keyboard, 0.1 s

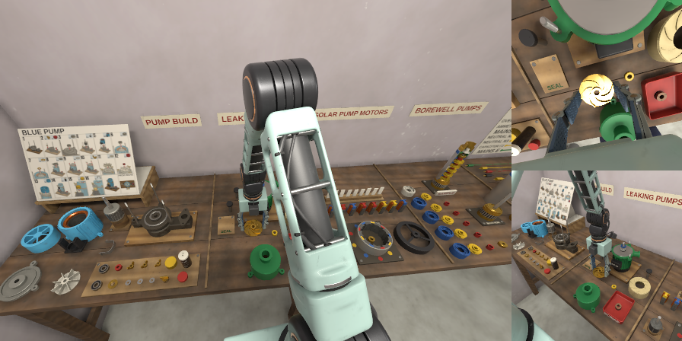R -10 705 471, 0 100 0, 100 0 10, 73. Base. Camera 779, 0 66 75, 100 0 0

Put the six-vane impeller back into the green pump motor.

> d1 r22 w4 x10
